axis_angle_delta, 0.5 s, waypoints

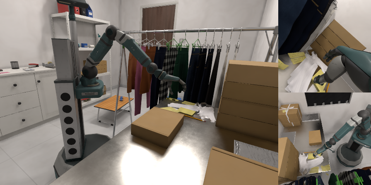R 650 -306 114, 34 -19 -92, 81 -44 39, 68, tips 15 6 125, 21 88 125, 4 88 125. Camera 172 -1152 396, 23 93 -31, 97 -23 3

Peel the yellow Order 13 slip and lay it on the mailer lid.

position: 7.8 4.5 -4.6; rotation: 0.30 0.48 0.82 7.2; gripper: 6.8; thumb: 0.0 0.0 0.0; index: 0.0 0.0 0.0; middle: 0.0 0.0 0.0
